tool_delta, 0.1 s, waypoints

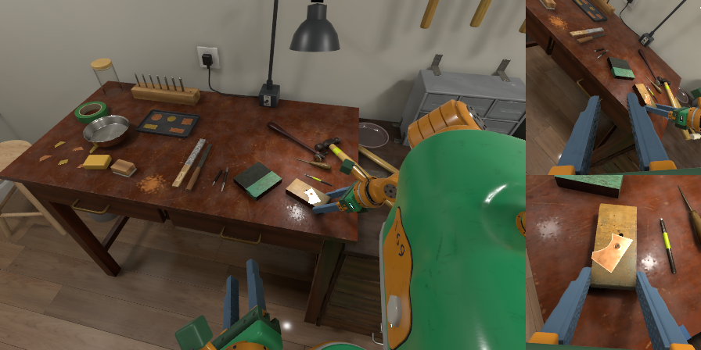R 152 625 486, -50 76 42, 64 0 76, 52. L -40 432 195, -10 42 90, 74 -58 35, 32. Camera 644, -2 73 69, 100 2 0

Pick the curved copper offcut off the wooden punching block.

R511498492501500501490 L498499502498502495524
